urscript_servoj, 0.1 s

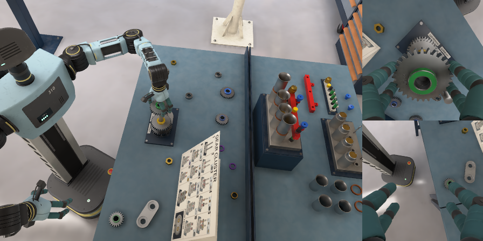R joints 83 72 -58 97 122 -105 25, 421 -289 1165, -10 50 -86, 98 19 -1, 79, tips 19 -48 131, 19 48 131, -19 48 131, -19 -48 131. L joints 92 59 -77 99 93 -104 20, 479 287 1084, 0 0 -100, -94 35 0, 75, tips 21 45 131, 19 -46 131, -19 -49 131, -19 46 131. Torso joints 733. Base. Camera 911 -341 2113, -25 49 -83, 87 49 3
servoj([1.4476, 1.2541, -1.0045, 1.6982, 2.1256, -1.8379, 0.4420]) # right
rq_move(74) # right
set_thumb([0.019, -0.048, 0.131]) # right
set_index([0.019, 0.048, 0.131]) # right
set_middle([-0.019, 0.048, 0.131]) # right
set_ring([-0.019, -0.048, 0.131]) # right
servoj([1.5988, 1.0316, -1.3471, 1.7350, 1.6240, -1.8155, 0.3533]) # left
rq_move(83) # left
set_thumb([0.021, 0.045, 0.131]) # left
set_index([0.019, -0.046, 0.131]) # left
set_middle([-0.019, -0.049, 0.131]) # left
set_ring([-0.019, 0.046, 0.131]) # left
set_torso([0.733])
set_base([0.000, 0.000, 0.0000])

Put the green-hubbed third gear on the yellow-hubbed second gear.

servoj([1.4468, 1.2560, -1.0044, 1.6993, 2.1260, -1.8370, 0.4407]) # right
rq_move(73) # right
servoj([1.5431, 1.0470, -1.3682, 1.7642, 1.5809, -1.7530, 0.3470]) # left
rq_move(117) # left
set_thumb([0.017, 0.021, 0.129]) # left
set_index([0.025, -0.009, 0.125]) # left
set_middle([-0.013, -0.008, 0.125]) # left
set_ring([-0.013, 0.008, 0.124]) # left
set_base([0.000, 0.000, 0.0002])
